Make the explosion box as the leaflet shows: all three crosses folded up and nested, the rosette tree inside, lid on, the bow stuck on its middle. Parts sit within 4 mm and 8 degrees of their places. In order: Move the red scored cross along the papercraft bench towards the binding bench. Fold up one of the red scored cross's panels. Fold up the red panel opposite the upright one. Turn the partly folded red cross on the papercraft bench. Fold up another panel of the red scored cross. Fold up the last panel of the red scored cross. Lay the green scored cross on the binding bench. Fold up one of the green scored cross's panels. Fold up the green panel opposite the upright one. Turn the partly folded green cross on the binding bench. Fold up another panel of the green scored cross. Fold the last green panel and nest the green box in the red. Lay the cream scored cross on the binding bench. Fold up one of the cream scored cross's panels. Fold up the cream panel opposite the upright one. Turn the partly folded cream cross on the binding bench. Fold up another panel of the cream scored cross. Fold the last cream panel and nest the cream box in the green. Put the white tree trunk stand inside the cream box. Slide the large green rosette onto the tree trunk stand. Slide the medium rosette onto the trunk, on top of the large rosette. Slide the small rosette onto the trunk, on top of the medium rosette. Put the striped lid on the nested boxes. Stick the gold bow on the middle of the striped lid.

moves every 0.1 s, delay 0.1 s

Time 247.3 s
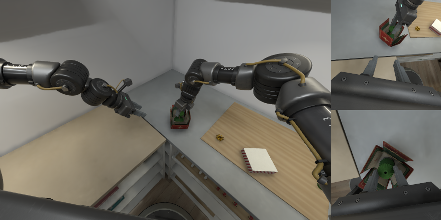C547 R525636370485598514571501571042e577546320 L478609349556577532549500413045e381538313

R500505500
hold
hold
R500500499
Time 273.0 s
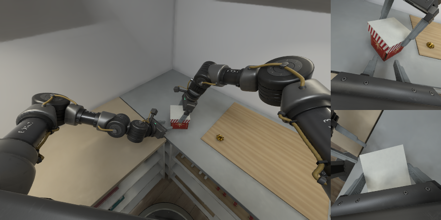C547 R524637370466594500501501600108e581548320 L508642354558557558571499429045e404582324

hold
hold
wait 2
R500494500 L496490496
R500488500 L492479493500501501500
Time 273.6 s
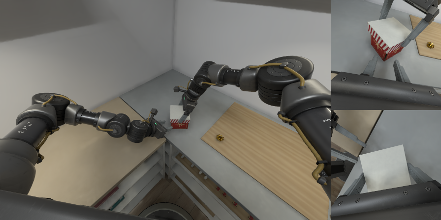C547 R524637370466594500501500600110e581548320 L508642354558557558571499429045e404582324

R500480500 L486463494498503502500
R502477498500501500496 L480454495497505504500e485442505
R513475492500505499500 L468453497495508506500e475430498
R526478484500511499496 L457459496493511509500e466433487
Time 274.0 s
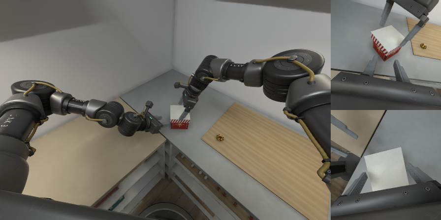C547 R525630370466594500502500600108e582544320 L502628351559560554567500426045e399569325

R540490475500517498496e555485485 L450463496492513511500e461440477
R548506469500521498500 L450465495492513512500
R552518467499523497496 L458470495493511510500
R553520467498524498500 L468478497495509508500
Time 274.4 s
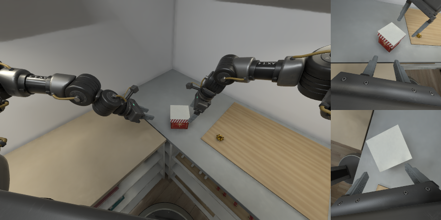C547 R540628361469595508525500597098e600538315 L484613349558572538555501416045e385546318

R553521467498524498496 L482488499
R553520467498524498500
R553520467498523497496 L499499500499501501500
R552519468498523497500e540507472
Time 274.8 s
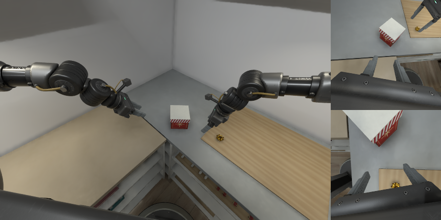C547 R561636348476596515555500584090e621543306 L477609349556576532549500413045e380540312

R543517473499519498496e531506476 L500500500
R532512480499514499500
R517507488499508499496
hold
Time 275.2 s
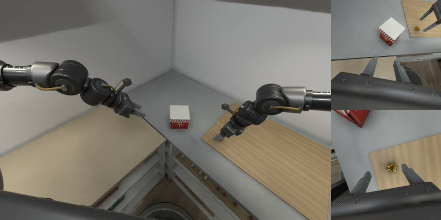C547 R576642339482596519573500568082e634546297 L477609349556577531549500413045e380540312

R501500500500500500496
L500500500
R500500500500500500496
hold
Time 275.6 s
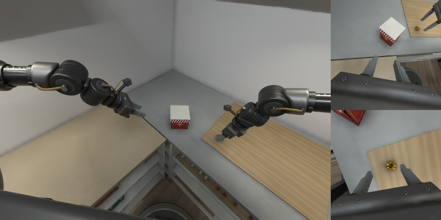C547 R577642338482597519574500568074e636546295 L477609349556577531549500413045e380540312

R499500500500500500496
hold
R500499500500500500496
hold
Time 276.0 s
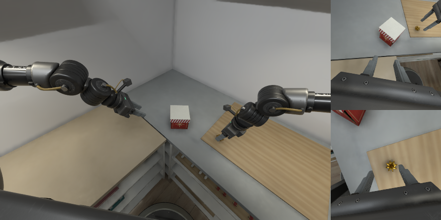C547 R577642339482597519574500568066e635546296 L477609349556577531549500413045e380540312

R501500500500500500496
R500500500
R500500500500500500496
R504500504
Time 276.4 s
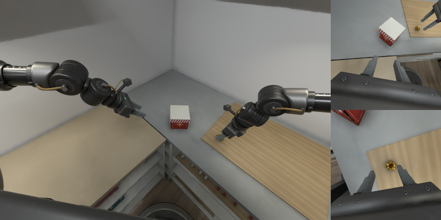C547 R577642339482597519574500568058e635546296 L477609349556577531549500413045e380540312

R511501509
R512502509
hold
hold
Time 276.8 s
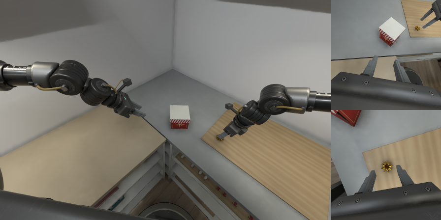C547 R580642341482597519574500568058e636547295 L477609349556577531549500413045e380540312

hold
R500499500
hold
R500504501
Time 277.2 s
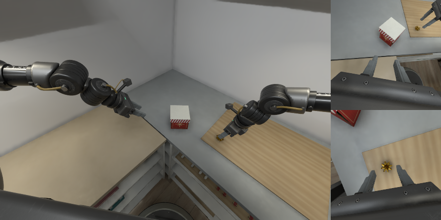C547 R581642341483597519574500568058e636547295 L477609349556577531549500413045e380540312

R499516501
R499526501
R499527500
R500522500
